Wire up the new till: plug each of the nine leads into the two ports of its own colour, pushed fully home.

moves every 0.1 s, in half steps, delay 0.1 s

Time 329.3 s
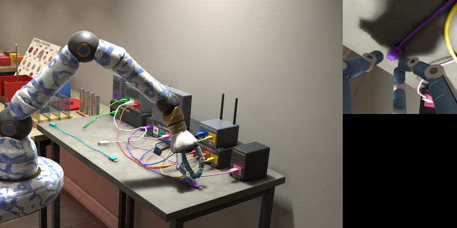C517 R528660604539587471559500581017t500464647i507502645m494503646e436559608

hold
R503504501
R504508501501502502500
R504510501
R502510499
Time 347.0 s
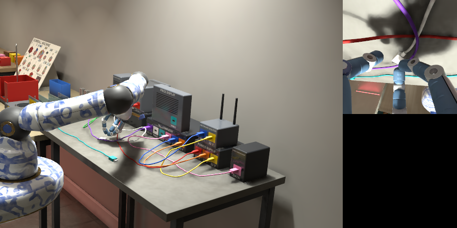C517 R447658698453587512474500403018t500464647i506503645m493503646e463600609

R503512501e503512503
Re501502502
hold
hold
hold
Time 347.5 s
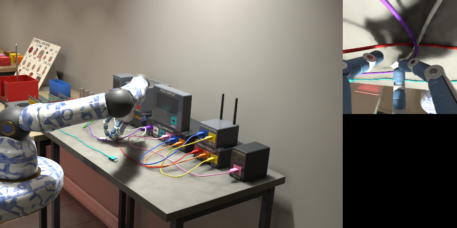C517 R448660698453587512474500403018t500464647i506503645m493503646e463602609

R500504500
R500508500
R499506496
R497502492
R499500490
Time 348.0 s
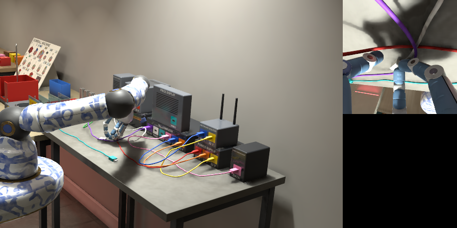C517 R448661697453587512474500403018t500464647i506503645m493503646e463602608

R499502490
R497504491
R497506491
R497508491
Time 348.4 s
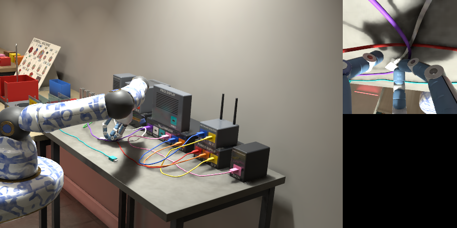C517 R447662695453587513474500403018t500464647i506503645m493503646e463602606

R495506491
R495504493
R494502494
R492500494
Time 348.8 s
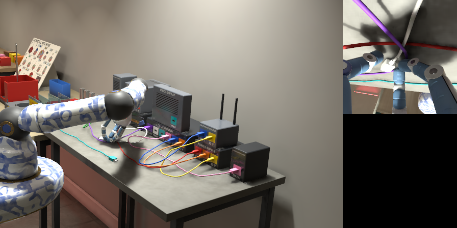C517 R446663694453587513474500403018t500464647i506503645m493503646e463603604

R492500494
R493498498
R492496501
R490496501
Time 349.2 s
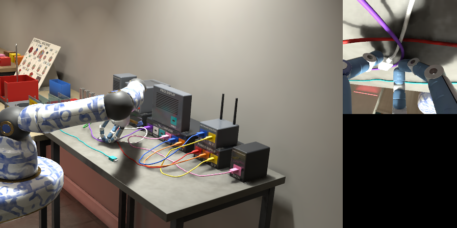C517 R445663693453587513474500403018t500464647i506503645m493503646e463602604

R491498503
R491500505
R491504505
R493506505
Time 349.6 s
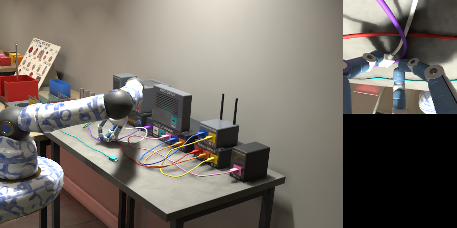C517 R442663694453587512474500403018t500464647i506503645m493503646e463602605

R497506503
R501506502
R500506500
R500506500
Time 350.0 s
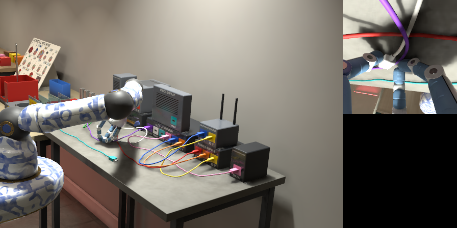C517 R442664694453587512474500403017t500464647i506503645m493503646e463602605

R500500500
Rt500501500
hold
hold
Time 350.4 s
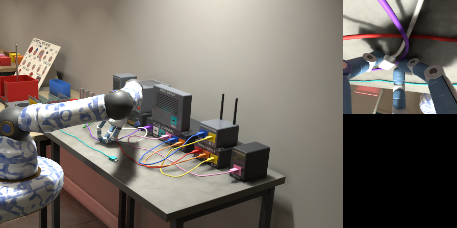C517 R442664694453587513474500403017t500465647i506503645m493503646e463602605

Rt500502499
hold
hold
Rt500499500
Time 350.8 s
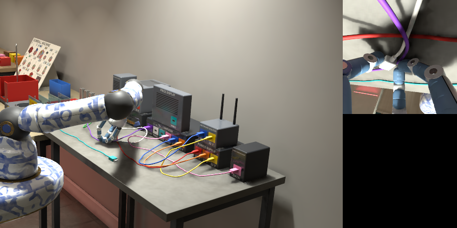C517 R442664694453587513474500403016t500466646i506503645m493503646e463602605

Rt500498501
Rt500498501
R496498499
R492498501
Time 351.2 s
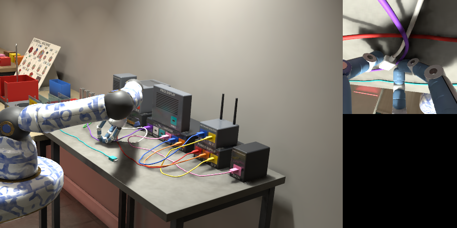C517 R441664694453587512474500403017t500464647i506503645m493503646e463602605

R491498505
R492498507500498500500
R495498510
R498498513
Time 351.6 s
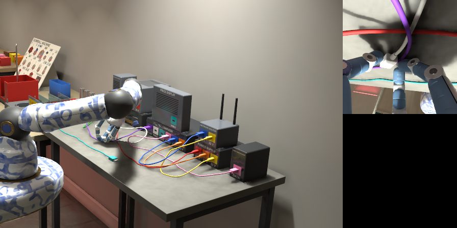C517 R440664696453588512475500403018t500464647i506503645m493503646e463602607

R503500514
R503500514
R503500514
R503498516
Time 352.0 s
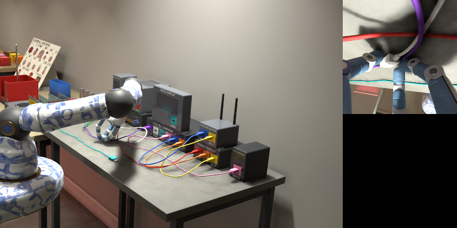C517 R440664699453587512475500403018t500464647i506503645m493503646e463602610

R505496513
R505494509
R503490503
R502486499
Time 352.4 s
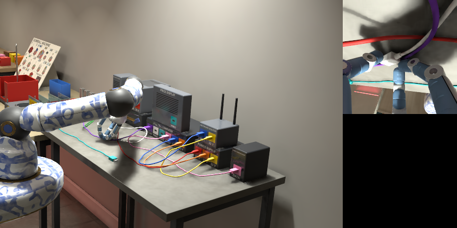C517 R441663701453587512475500403018t500464647i506503645m493503646e463602612

R503486497
R505486496
R506486498
R506488498
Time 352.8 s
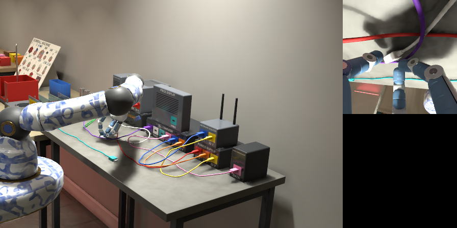C517 R442660700453588512475500403018t500464647i506503645m493503646e463600611

R504492499
hold
hold
R491502503500510500500
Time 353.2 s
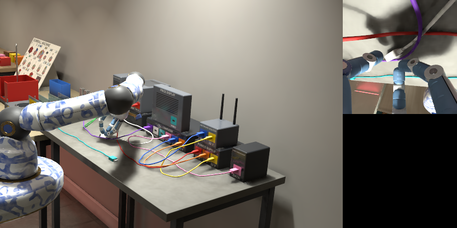C517 R443659700453587512475500403018t500464647i506503645m493503646e463600611

R483504506500518500500
R479508507500520500500
R480510509500518500500
R491508510
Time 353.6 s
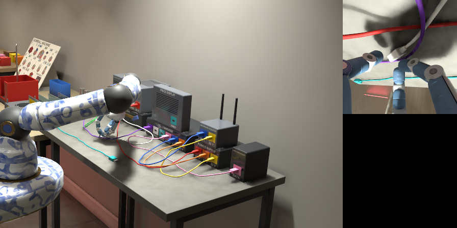C517 R439660702455588518462500408018t500464647i506503645m493503646e462598609

R501504510502504499500
R507500513
R507498513500500500500
R507498514
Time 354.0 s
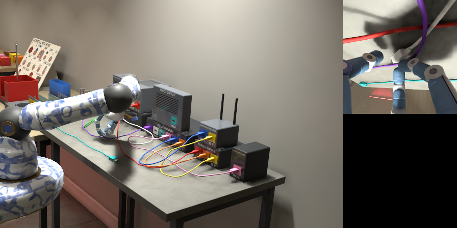C517 R440661705456588519460500408018t500464647i506503645m493503646e462598611

R508500516
R508502516
R507504514
R503502509
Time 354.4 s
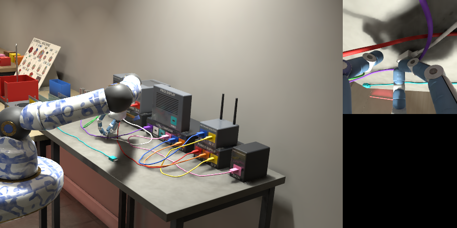C517 R441661708456588519461500408018t500464647i506503645m493503646e462599615

hold
R499492496
R499488490500502500500
R503490471500514500500
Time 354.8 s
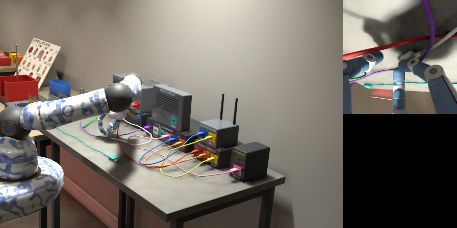C517 R441660708456588519460500408018t500464647i506503645m493503646e462599614

R506496458500524500500
R504498469500518500500e499496454
R500500489e500502483
hold
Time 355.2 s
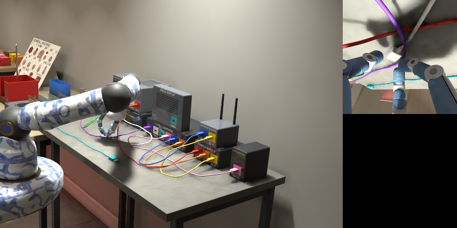C517 R442659702459588524449500414018t500464647i506503645m493503646e462597605

hold
R492500507
R482500515501500502500
R476500521503502501500
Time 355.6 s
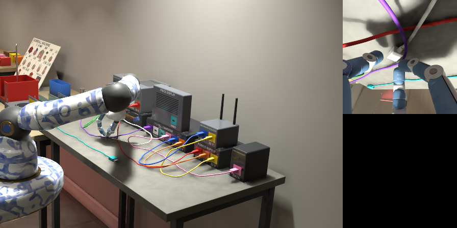C517 R440659703458588524450500414018t500464647i506503645m493503646e462596607

R472502523
R470506523500502500500
R473508525500504500500
R481512517
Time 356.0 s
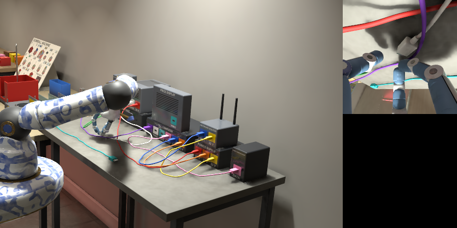C517 R434661709459587525448500415018t500464647i506503645m493503646e461596611

R490514508
R497510503
hold
hold
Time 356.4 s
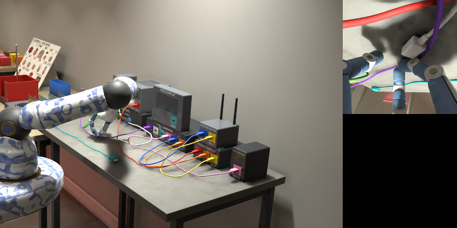C517 R433663710459587526447500415018t500464647i506503645m493503646e461596612

hold
R500502500
R500504500
R500506500
R500506500
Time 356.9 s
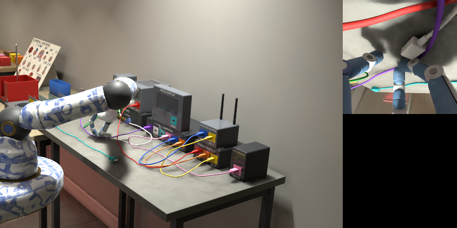C517 R433664710459587526447500415018t500464647i506503645m493503646e461597612

R500506500
R500506500
R500506500
R500500500
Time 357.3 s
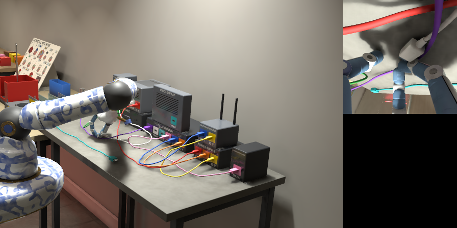C517 R433664710459587526447500415017t500464647i505502645m492503646e462597612

hold
hold
hold
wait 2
R501500496
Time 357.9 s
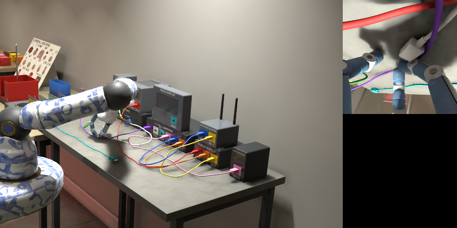C517 R433664710459587526447500415017t500464647i505502645m493503646e462597612

R501500491501500502500
R502500489
R504500486
R505500485
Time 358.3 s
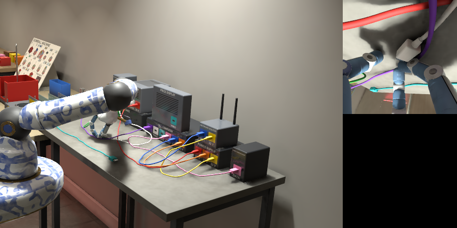C517 R433664708458587526447500415017t500464647i505502645m493503646e462597610

R508500487
R511500488
R512500487
R513500489
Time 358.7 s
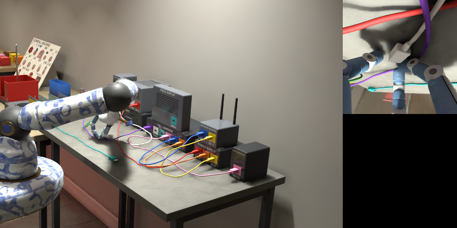C517 R435664705458587526447500415017t500464647i505502645m493503646e462597607

R514500491
R514500493
R514500493
R514500491
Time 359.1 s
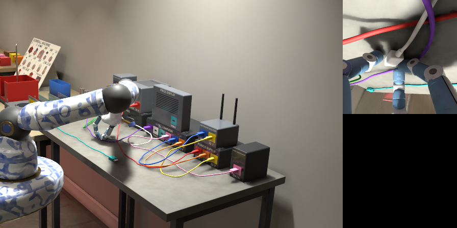C517 R438664703458587526447500415017t500464647i505502645m493503646e462598605

R514500491
R511500494
R507500495
hold
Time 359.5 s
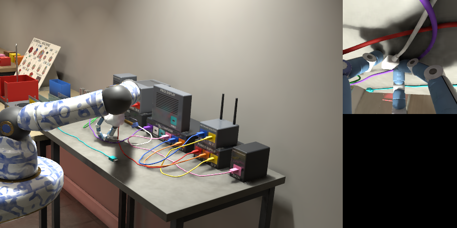C517 R441664701458587526447500415017t500464647i505502645m492503646e462598604

R502502499
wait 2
Rt500503500i501501502m502501501
R500504500t500505500i499500502m503500501
Rt500505500m504499501
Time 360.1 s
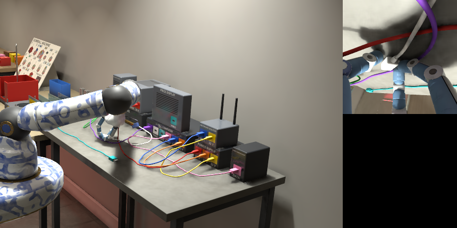C517 R441664701458587526447500415017t500465647i505503645m492503647e462598604

R500506500t500505500i498499501m506498499
Rt500506500i497498501m508497499
Rt500502500i500499500m506499498
Rt500518493i481489485m525488482
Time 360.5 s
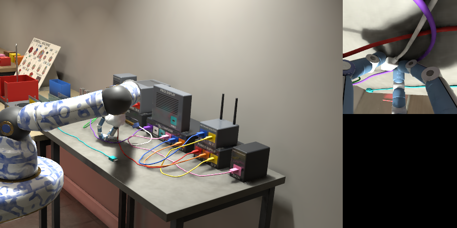C517 R442664701458587526447500415013t500469647i503502647m491503649e462598603

Rt500534482i466480464m541479459
R498500501t500543473i458476445m547475440
R498490501i459477447m547476442
R498480501t500538477i461478452m546477446
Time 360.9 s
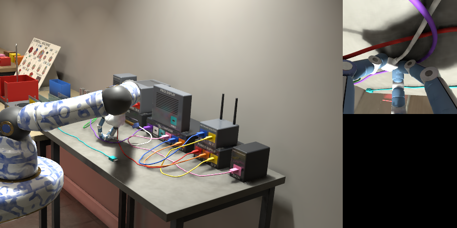C517 R441664701458587526447500415008t500473646i501501645m492500648e462598604

R500476500t500533482i466480462m543480456
R500484500t500529485i469482468m540482462
hold
hold
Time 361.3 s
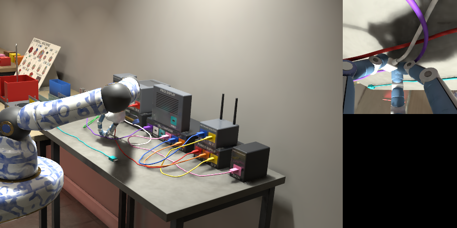C517 R441660701458587526447500415008t500473646i500501645m492500648e461596604

hold
R502486499500504500500t500530485
R506472498500510500500
R508464497500520500500
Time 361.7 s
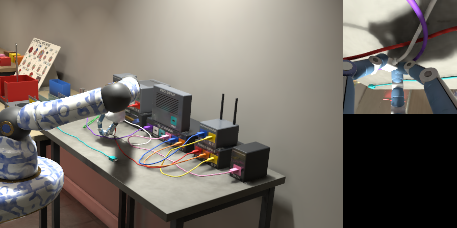C517 R442658701459587527445500416008t500473646i500501645m492500648e461594602

R512460498500526500500
R516460497500532500500
R516462497500536500500
R519468500500536500500
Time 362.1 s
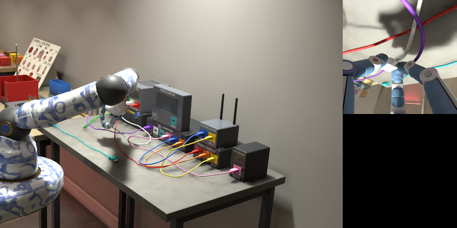C517 R445650701465587535429500430008t500473646i500501645m492500648e457586597

R522478501501536502500
R525490500501536502500
R527496497500536500500e483478483
R528500494500536500500
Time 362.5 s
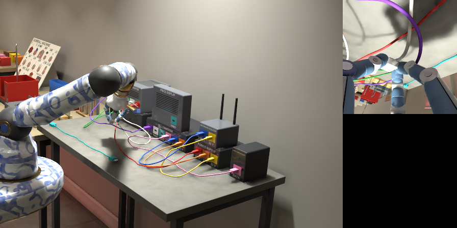C517 R450646701476587543412499452008t500473646i500501645m492500648e452580593

R526500491500536500500
R526500489500536500500
R524500489500536500500
R525500493502538499500
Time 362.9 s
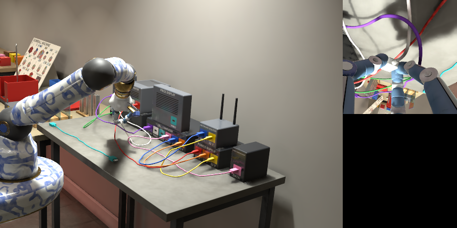C517 R457646699488587548403499478008t500473646i500501645m492500648e447573591

R526500495500538500500
R527500497501536502500
R523500500501536502500
R523500505500536500500
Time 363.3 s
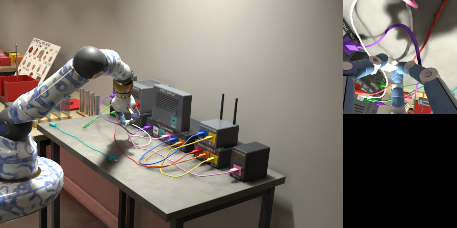C517 R463646698501587549400498506008t500473646i500501645m492500648e441565593

R524498507500536500500
R524498508500536500500
R525498510500536500500
R524498515502536499500
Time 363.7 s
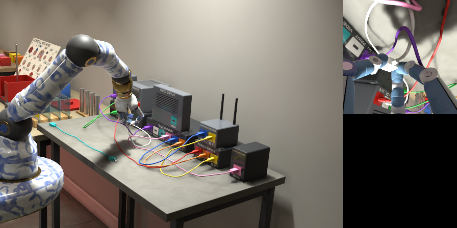C517 R469646700514587547406497533008t500473646i500501645m492500648e434558601

R524498515502538499500t500532483i467481465m542481459
R524500515500538500500
R525502517500536500500t500535480i464479458m545479452
R526506519502536499500t500538476i462478452m547478445
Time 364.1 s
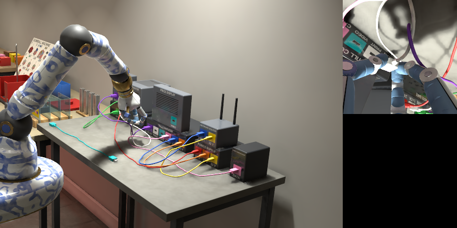C517 R474647703526587541419496558008t500473646i500501645m492500648e429553612

R526514519502536499500t500540475i461477449m548477442
R522528515502530499500
R519540512500522500500t500539475
R513542508
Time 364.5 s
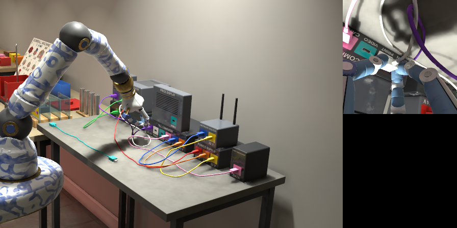C517 R480652707535587535435496576008t500473646i500501644m492500648e428555622

R508536506
R503520503t500537477i463478453m547478446
Rt500532482i467480463m544480456
Rt500529485i470481468m541482462
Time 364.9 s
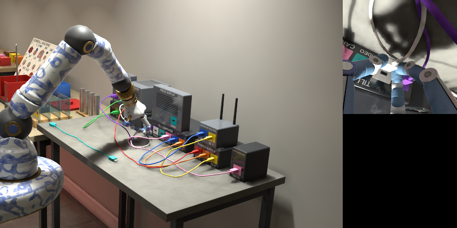C517 R481658708535587533437496577008t500473645i500501644m491500648e430557625

hold
Rt500529486i470482469m540482463
R503500501502496499500t500527486i471482471m539482465
R506500504504492499500t500527488i472483473m538483467
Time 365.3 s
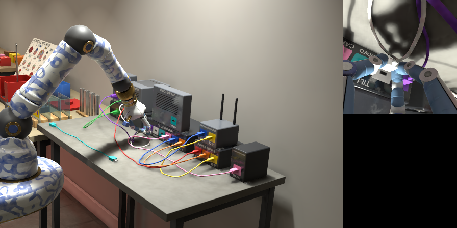C517 R481658708536587534436496577009t500473646i500501645m491500648e430557625

R506500504506490498500t500526488m538483468
R506500504504490499500i473483474m537484468
R506500506504490499500t500526488i473484474m537484469
R506500506504490499500t500525488i473484475
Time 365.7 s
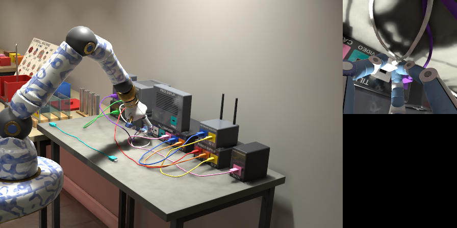C517 R483658709534586539431495572009t500472646i500501645m491500648e432558623

R506500506504490499500
R506500506504490499500i474484475
R508500506m536484470
R508500506503498501500t500525489
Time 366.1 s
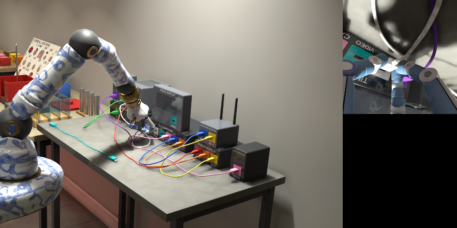C517 R484658710532584543426494567009t500472646i500501645m491500648e435560621

R506502506
R506502506
R509502507
R500500500t500530485i469482468m540482462
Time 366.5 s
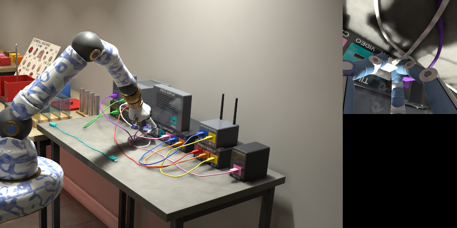C517 R486659712531584544426492566009t500472646i500501645m492500648e437561621

Rt500531484i468481466m541481460
hold
hold
hold
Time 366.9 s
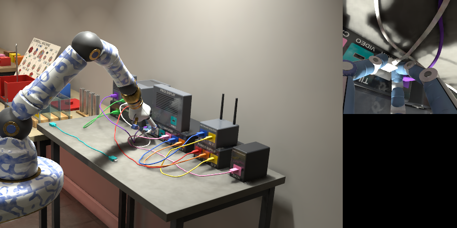C517 R485659711531584544426493567009t500473646i500501645m492500648e436561621

hold
R504502499t500529485i470482469m540482463
R506500498t500525488i473484474m537484469
R503500503t500527486i471482471m539482465
R499500509t500531484i468481466m541481460
R502500506t500533482i465479461m544479455
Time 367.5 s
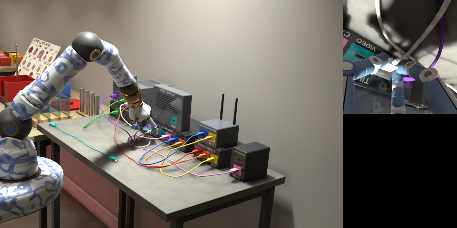C517 R486659712531584544426492566009t500473646i500501645m492500648e436561621

R507500502
Rt500533481
R506502504
R506502506
